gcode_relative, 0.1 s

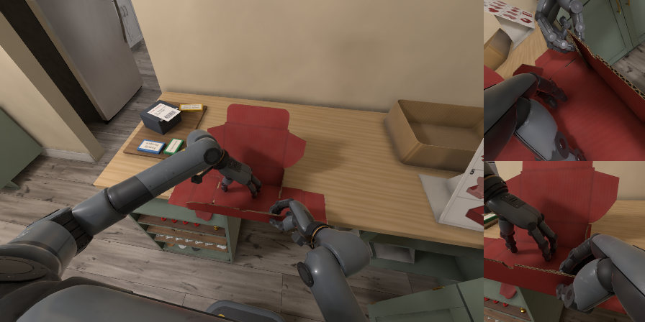R 392 -21 845, 3 64 -77, 100 1 4, 2, tips 16 41 120, 25 60 123, 6 59 121, -13 42 58. L 480 97 818, 3 -1 -100, -5 100 -1, 82, tips 17 2 123, 28 -96 125, 6 -97 124, -13 -40 66. Base. Head 12 50. Camera 123 15 1409, 63 13 -76, 21 -98 0

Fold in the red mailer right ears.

T1 G91 G1 X3.0 Y1.3 Z0.3 A0.2 B2.1 C0.4 S0.0
T1 M100 (thumb) 0.6 1.7 -1.0
T1 M100 (index) 0.0 -1.2 -0.7
T1 M100 (ring) -0.2 1.1 -1.0
T2 G91 G1 X0.0 Y0.0 Z0.0 A0.0 B0.0 C0.0 S81.9
